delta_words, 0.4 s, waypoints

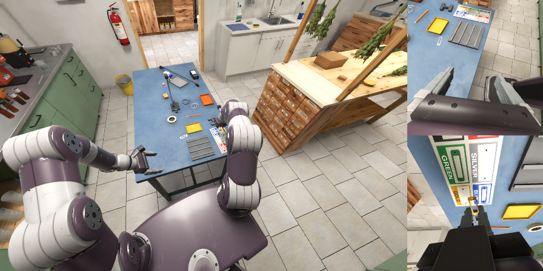R 113 774 667, -12 94 32, -89 4 -46, 16. L -248 665 318, 58 73 36, 45 9 -89, 94. Camera 848, 0 80 60, 100 0 0

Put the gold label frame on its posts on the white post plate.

R right 22 down 32 away 22 tipnear 1 cw 6 tipleft 2 close 4 L right 0 tipaway 0
